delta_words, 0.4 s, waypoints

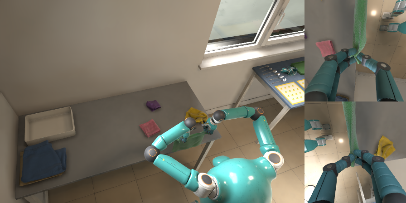R 488 1301 860, -5 98 17, -32 -17 93, 0, tips 0 -8 145, 12 4 147, -12 5 147. L 290 1301 790, -7 99 16, 32 17 -93, 0, tips 0 12 145, 12 -5 145, -12 -2 146. Base. Camera 1567, 5 76 65, 100 -7 0

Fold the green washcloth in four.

R tipaway 0t500530481i500476486m500476487 L tipaway 0t500472484i500521489m500522487 B500500500
